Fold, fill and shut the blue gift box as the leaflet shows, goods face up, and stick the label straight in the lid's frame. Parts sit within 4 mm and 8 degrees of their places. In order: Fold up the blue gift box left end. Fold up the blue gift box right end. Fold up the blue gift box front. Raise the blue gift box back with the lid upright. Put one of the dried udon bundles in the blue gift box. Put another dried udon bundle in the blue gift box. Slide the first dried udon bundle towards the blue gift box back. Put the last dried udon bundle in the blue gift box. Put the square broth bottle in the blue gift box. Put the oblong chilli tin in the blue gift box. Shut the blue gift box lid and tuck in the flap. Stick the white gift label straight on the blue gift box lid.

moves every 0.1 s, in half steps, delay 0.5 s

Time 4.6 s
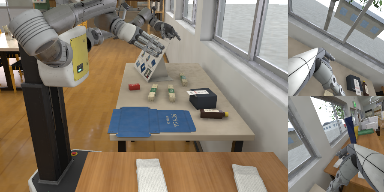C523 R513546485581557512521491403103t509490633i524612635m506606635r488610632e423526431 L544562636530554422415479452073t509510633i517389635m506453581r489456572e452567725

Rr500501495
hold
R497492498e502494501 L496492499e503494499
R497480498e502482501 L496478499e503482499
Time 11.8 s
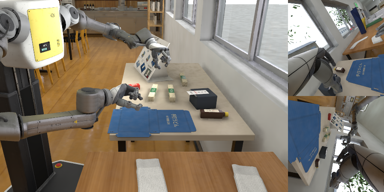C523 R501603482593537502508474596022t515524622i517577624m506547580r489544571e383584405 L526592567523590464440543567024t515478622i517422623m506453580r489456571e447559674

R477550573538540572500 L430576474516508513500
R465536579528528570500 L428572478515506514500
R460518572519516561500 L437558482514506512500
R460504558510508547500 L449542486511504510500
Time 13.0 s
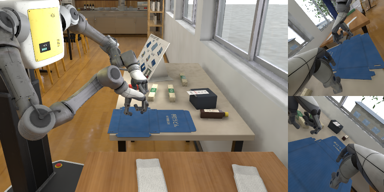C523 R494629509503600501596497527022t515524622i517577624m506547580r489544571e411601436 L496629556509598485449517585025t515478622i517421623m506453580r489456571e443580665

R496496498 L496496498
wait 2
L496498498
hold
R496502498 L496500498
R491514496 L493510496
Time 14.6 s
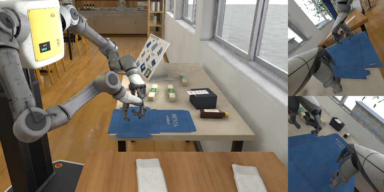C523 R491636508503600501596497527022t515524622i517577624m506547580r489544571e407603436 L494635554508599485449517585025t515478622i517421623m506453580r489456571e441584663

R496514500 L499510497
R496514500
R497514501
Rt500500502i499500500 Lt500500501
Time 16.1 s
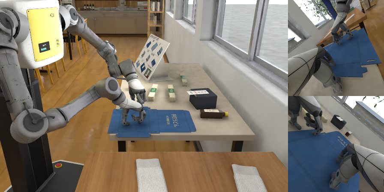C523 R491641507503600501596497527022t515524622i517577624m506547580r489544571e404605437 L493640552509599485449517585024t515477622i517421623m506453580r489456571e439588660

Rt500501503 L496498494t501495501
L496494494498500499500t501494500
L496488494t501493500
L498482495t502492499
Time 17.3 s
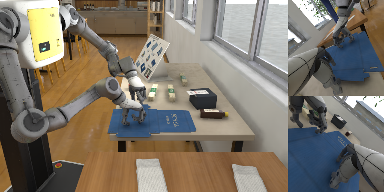C523 R491641507503600501596497527023t515524622i517578624m506547580r489544571e405605437 L494635549509599486450517585029t514482624i517421623m506453580r489456571e442588659

L501518462t500499501
L499522466t500503502
L499522470t499505503
L500522478t499507503
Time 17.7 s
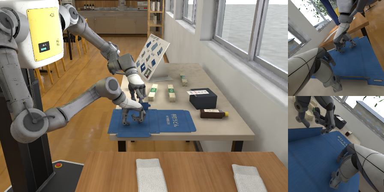C523 R491641507503600501596497527022t515524622i517577624m506547580r489544571e405605437 L493630543509599485450517585019t516472620i517421623m506453580r489456571e446589655

L499522484t499507502
L499518488t499507501
L499514493t499506501
hold
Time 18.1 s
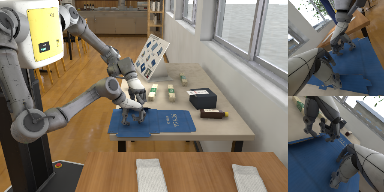C523 R491641507503600501596497527022t515524622i517577624m506547580r489544571e405605437 L494634535509599485450517585016t517469620i517421623m506453580r489456571e448594647

L498504499t499504501
hold
hold
Rt500499502
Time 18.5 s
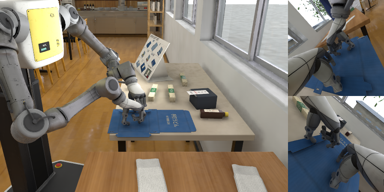C523 R491641507503600501596497527022t515524622i517577624m506547580r489544571e405605437 L494638532509599485450517585023t515476622i517421623m506453580r489456571e447597643

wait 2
Ri500501500
L499494506t499504501
L497482514e509484518
L498468521e512474526
L500460527t500501500e508472529
L500458531t500499500
L500462531t501497499
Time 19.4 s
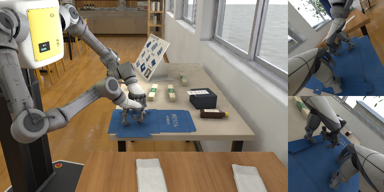C523 R491641507503600501596497527022t515524622i517577623m506547580r489544571e405605437 L494638531509599485450517585024t515478622i517421623m506453580r489456571e447598642

L500476522
L500490509
Lt500499500
L500498500
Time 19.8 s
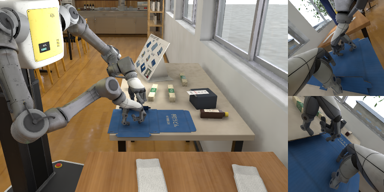C523 R491641507503600501596497527022t515524622i517578623m506547580r489544571e405605437 L494632536509598485450517585028t514481623i517421623m506453580r489456571e448593647

hold
hold
Ri500501501
Rt500500502
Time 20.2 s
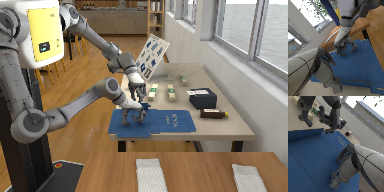C523 R491641507503600501596497527022t515524622i517578623m506547580r489544571e405605437 L494627540509598485450517585025t515478622i517421623m506453580r489456571e448589652

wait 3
L500502500
hold
Ri499501501
hold
hold
Rt500501502 E492503
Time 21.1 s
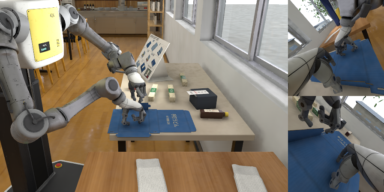C523 R491641507503600501596497527022t515524622i517578624m506547580r489544571e404605437 L494627540509598485450517585025t515478622i517421623m506453580r489456571e449589652

E468515
E436530
E408543
E397547
Ri499502500 E408542
E437529
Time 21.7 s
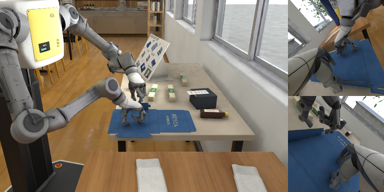C523 R491641507503600501596497527022t515524622i517577624m506547580r489544571e404605437 L494628540509598485450517585025t515478622i517421623m506453580r489456571e448589652

hold
Rt500501502
hold
hold
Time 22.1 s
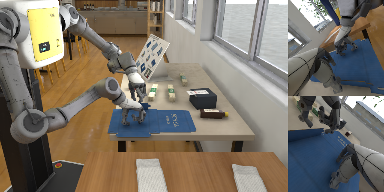C523 R491641507503600501596497527022t515524622i517577624m506547580r489544571e404605437 L494628540509598485450517585025t515478622i517421623m506453580r489456571e448589652

hold
hold
R498494500t500500502i499502501e503496494 L500498500t500499500i500501500
R498470496500498498500 L500492498500502502500t500498500i500502500
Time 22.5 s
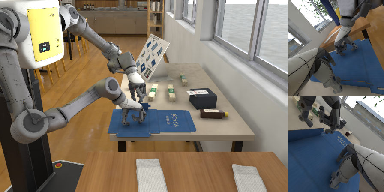C523 R491641507503600501596497527022t515524621i517578623m506547580r489544571e404605437 L494628540509598485450517585025t515478622i517421623m506453580r489456571e448589652

R502438482501484494500t500498501 L499466488499512506500t500494499i500506499m500500498r500500498
R505418461503470490500t500498499i500499499 L494446478499522512500t500499500i500501500m501500500r500501500
R505434423509460483500 L491468463505526512500r500500501
R509462393512454481500 L488508453513528509500m500500501r500500501
R509496397511454487500 L486536455516522503500
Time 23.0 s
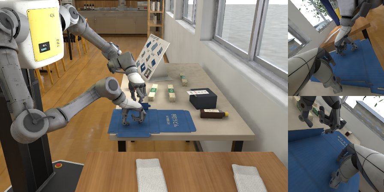C523 R491641507503600501596497527022t515525623i517579624m506547580r489544571e405604436 L494628540509598485450517585025t515478622i517421623m506453580r489456571e449589652

R511522421508458495500 L487550469516514497500i500499500
R510538453502466500500 L491554485510508495500
R508540475500474500500 L495548492504504496500
R503526490500486500500 L496530498
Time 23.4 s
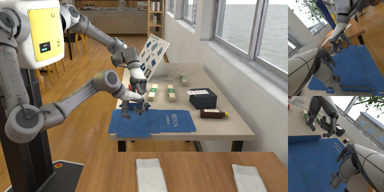C523 R492627499510599504589489545024t515523623i517579623m506547580r489544571e405594422 L493621536501599485460514591021t515475622i517424623m507453580r489457571e459580651

R499510494500494500500 L496512500500502498500
hold
L498500500
hold
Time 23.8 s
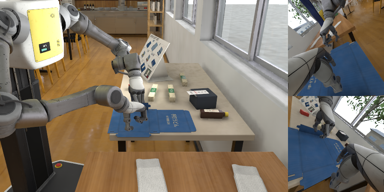C523 R495631482513598513570482569025t515522622i517579623m506547580r489544571e402577406 L491631529500600496472504596022t515476622i517422623m507453580r489457571e465582641

hold
hold
hold
hold
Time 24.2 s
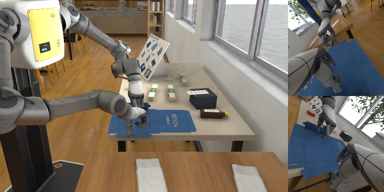C523 R495635481512598513565482574024t515522622i517579623m506547580r489544571e404573405 L491635529501600497473503596022t515476622i517422623m507453580r489457571e464584640

R498500504
L498498502
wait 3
R500506502 L498508502
R501514506 L498518504
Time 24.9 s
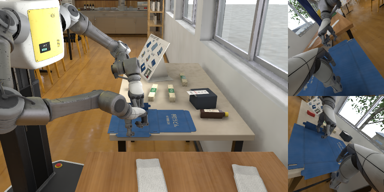C523 R495635481512598513565482574024t515522622i517579623m506547580r489544571e404574405 L491635529501600497473504596022t515476622i517422623m507453580r489457571e464584640

R501520506 L498524502
R500522502 L498522500
R498522500 L498522500
R498522502 L498522500
R499514510 L498516502
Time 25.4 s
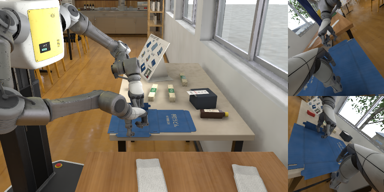C523 R496635481512598513565482574024t515522622i517579623m506547580r489544571e404574405 L491636529501600497473503596022t515476622i517422623m507453580r489457571e463584640

R499504516
R500500520
R500498520i500501501 Lt500497501i500503500m500500499r500500499
R499494514 Lt500494500i501506499m500500496r500500497
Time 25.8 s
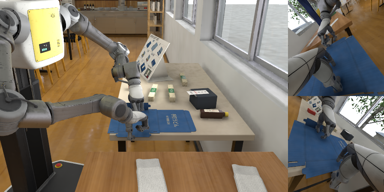C523 R496640482511598513565482574024t515522622i517579623m506547580r489544571e404576407 L491641529501600497473503596022t515476622i517422623m507453580r489457571e462587640

R497488510t500505499i500498500 Lt500492500i501508498r500500497
R497482508t501510498i501494498m500500498r500500498 Lt500492500i501507499m500500497r500500497
R499480506t501515497i501489496m500500496r500500497 Lt500496501i500502500m500500497r500500497
R499480506t501516497i501490497r500500497 Lt499499502i499498502m500500497r500500497
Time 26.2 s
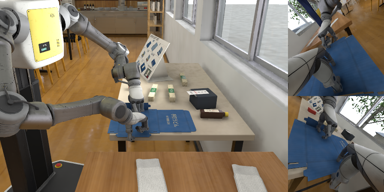C523 R496642484512598513565482574026t515520622i517578623m506547580r489544571e405579409 L491641529501600497474504596023t515477621i517422623m507453580r489457571e462587640

R499478510t501504500i499506502m500500502r500500502 Lt499501502i499497502m500500497r500500497
R499476516m500500502 Lt499502502i499496502m500500497r500499498
R500474518t500502501m500500502 Li499495502m500500499
R500472524m500500502 Lt499503502m500500502r500499501
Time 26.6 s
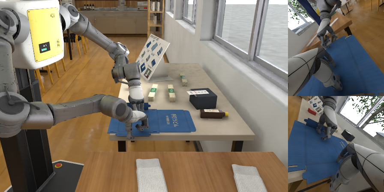C523 R496640485512598513565482574028t514518622i517576623m506547580r489544571e405579409 L491642529501600497473503596015t516472619i518429621m507453576r489457568e462587640

R499474530 Li499495502m500500503r500500503
R499482538t501506500m500500501 Li499495502m500500504
R498494542 Lr500501503
R498506542t501506500 Li499495502m500500502
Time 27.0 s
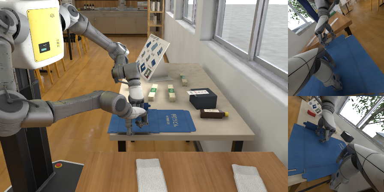C523 R495636486512598513565482574025t515520622i517576623m507547579r489544571e405577408 L491642529501600497473503596015t516472620i518429621m507453572r489456565e461587640

R500516540t501504500 Lm500500502r500500502
R499518536 Lt499504502i499495502
R499520532t500502499
R498520526t500501499 Lm500500501
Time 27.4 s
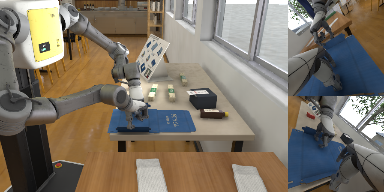C523 R496631491512598513565483574027t515520622i517579623m507547580r489544572e408578410 L491642529501600497474504596015t516472620i518429621m507453575r489456567e461587640

R498522518 Li499495502r500500501
R499518512t500499500
R499514508
R498508504t500498500
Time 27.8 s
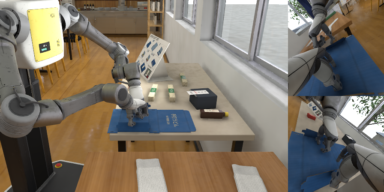C523 R495634500511598513565483574022t515525623i517579623m507547580r489544572e410584415 L491642529501600496474504596015t516472620i518428621m507453578r489456569e461587640

Rt500498501
hold
Rt500498501
Rt499497501
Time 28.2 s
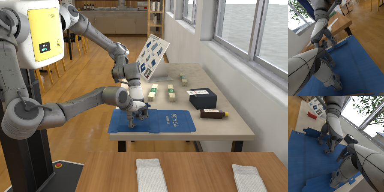C523 R495638504512598513565482574021t516525622i517579623m507547580r489544572e410588419 L491642529501600496474504596015t516472620i518428621m507453578r489456570e461587640

Rt499497502
hold
Rt499496502
hold
R498502498
R497494494t499496502
R499484486
R498470478t500497501
R500460472
R499456468t500499499
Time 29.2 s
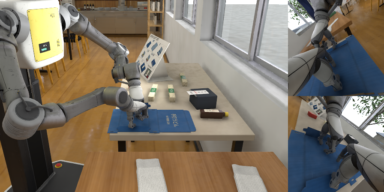C523 R496639505512598513565482574023t515524622i517579623m507547580r489544572e410588419 L491642529501600496474504596015t516472620i518428621m507453578r489456570e461587640

R499460468t500502499e503458470
R500474478t501503499
R499488490
R500496498
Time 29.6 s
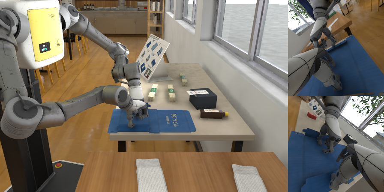C523 R495635502512598513565482574026t515520624i517579623m507547580r489544572e410586417 L491642529501600496474504596015t516472620i518428621m507453578r489456570e461587640

hold
hold
hold
hold
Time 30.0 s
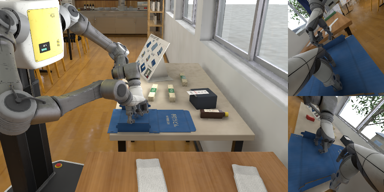C523 R495628496512598513565482574026t515521623i517579623m507547580r489544572e409578411 L491642529501600496474504596016t516472620i518428621m507453578r489456570e461587640

hold
R500500500
hold
hold
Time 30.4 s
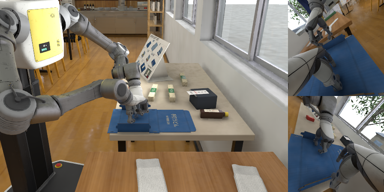C523 R496627496512598513565482574024t515522623i517579623m507547580r489544572e409578411 L491642529501600496474504596016t516472620i518427621m507453578r489456570e461587640

hold
L496490500
R498494500500504500500 L498470500
R490476499498522498500 L502452498498502498500
R480460500496540496500 L502446496496506498500t500501501m500500502r500501501
R470458499495552494500 L503450492496510498500i500499500
R464468497497558492500 L507460487496510498500
R458484498499560490500 L511470483496510496500
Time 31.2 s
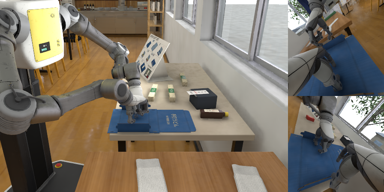C523 R496628495512598513565482574024t515522623i517579623m507547580r489544572e410578411 L491641529501600497473503596019t516474621i517425623m507453578r489456570e462587640

R450496502501562488500 L512478481498508496500
R443506513505562488500 L512486481500508496500
R436516526507562489500 L512492479502506496500
R430528548510560495500e441582626 L516498475504508498500
